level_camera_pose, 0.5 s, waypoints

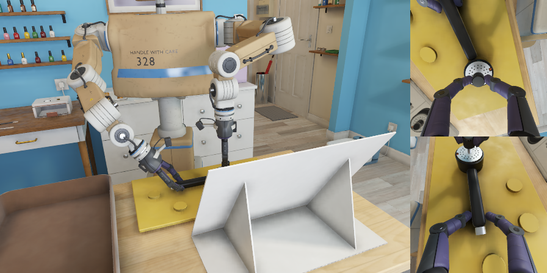R -97 472 770, 64 76 8, 13 0 -99, 25, tips 0 -21 146, 0 20 147. L 47 425 817, 0 100 0, 5 0 100, 19, tips 0 18 146, 0 -18 146. Base. Camera 501, -1 38 92, 100 4 0
R476618443564576508513500401025t500500500i500500500 L512606454500600500505500600019t500500500i500500500 B500500500

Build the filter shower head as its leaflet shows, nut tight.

R476618442564576508513500401024 L512608454500600500505500600004t500490497i500514495
